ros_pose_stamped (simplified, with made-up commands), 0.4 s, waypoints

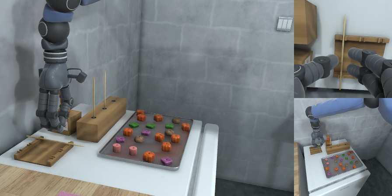R 941 -38 80, 0 0 -100, 14 99 0, 14, tips 0 -19 177, 15 18 178, -15 18 178. Base. Camera 625 708 419, 8 -95 -31, -99 -11 6
pose: {position: {x: 0.9410, y: -0.0376, z: 0.0798}, orientation: {x: -0.071, y: -0.997, z: 0.002, w: 0.001}}
gripper: {position: 0.0144}
thumb: {thumb_x: 0.0000, thumb_y: -0.0192, thumb_z: 0.1765}
index: {index_x: 0.0152, index_y: 0.0177, index_z: 0.1782}
middle: {middle_x: -0.0152, middle_y: 0.0177, middle_z: 0.1784}
base: {forward: 0.0000, left: 0.0000, turn_left: 0.000}

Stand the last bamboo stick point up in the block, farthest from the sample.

pose: {position: {x: 0.9429, y: -0.0391, z: 0.0267}, orientation: {x: -0.071, y: -0.997, z: 0.027, w: 0.001}}
gripper: {position: 0.0143}
thumb: {thumb_x: 0.0000, thumb_y: -0.0197, thumb_z: 0.1765}
index: {index_x: 0.0152, index_y: 0.0176, index_z: 0.1781}
middle: {middle_x: -0.0152, middle_y: 0.0176, middle_z: 0.1784}
